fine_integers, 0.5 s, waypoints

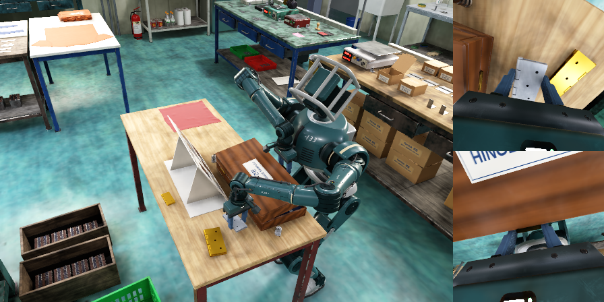R 197 11 119, -15 0 -99, 0 -100 0, 50. L 515 167 57, 0 -1 -100, 99 14 0, 53. Base. Camera 965 970 1066, -36 -73 -58, -90 43 2
19681,1075,11885,-31320,20,2331,4993,51466,16746,5737,20555,23688,-57,5315,0,0,0

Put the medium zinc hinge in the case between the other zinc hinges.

20469,1155,14039,-31225,21,3427,4489,44937,20861,15637,13155,26841,-3924,4320,-11,-7,0
